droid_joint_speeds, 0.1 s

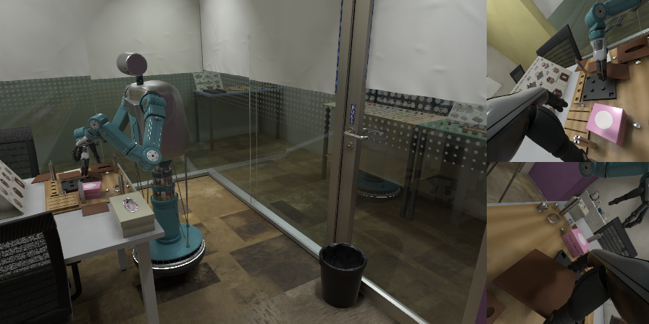R joints 29 21 -38 108 49 -74 -47, 429 -46 820, 23 1 -97, 2 100 1, 93, tips 15 -7 124, 21 102 125, 4 100 126. L joints 25 39 0 129 64 -98 -8, 418 252 972, 0 0 -100, -71 70 0, 96, tips 15 12 123, 21 -106 124, 4 -106 125. Torso joints 299. Base. Camera 530 2005 1517, -45 -82 -34, -87 49 -2

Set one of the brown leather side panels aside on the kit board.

[0.03, 0.00, 0.01, 0.06, 0.01, -0.07, 0.06, 0.19, 0.000, 0.000, 0.000, 0.000, 0.000, 0.000, 0.000, 0.000, 0.000, 0.00, 0.00, 0.00, 0.00, 0.00, 0.00, 0.00, 0.00, 0.000, 0.000, 0.000, 0.000, 0.000, 0.000, 0.000, 0.000, 0.000, 0.000, 0.000, 0.000, 0.00]
